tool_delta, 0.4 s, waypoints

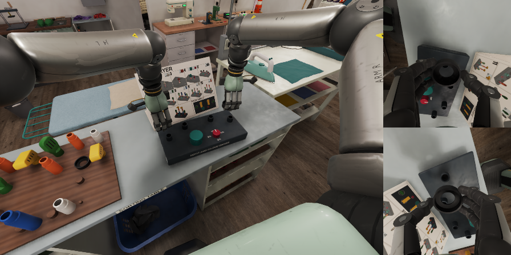R 171 441 565, 0 100 -1, 9 -1 -100, 54, tips 0 -35 144, 23 30 146, 0 37 147, -23 30 146. L -132 440 440, -1 100 0, -49 0 87, 54, tips 0 35 145, 23 -29 146, 0 -37 147, -23 -30 146. Base. Camera 1476, 0 73 68, 100 0 0

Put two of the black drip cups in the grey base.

R495502497500501500486t500510498i500496499m500489499r500498499 L506501499500499500486t500490499i500502500m500512499r500503500 B501481485
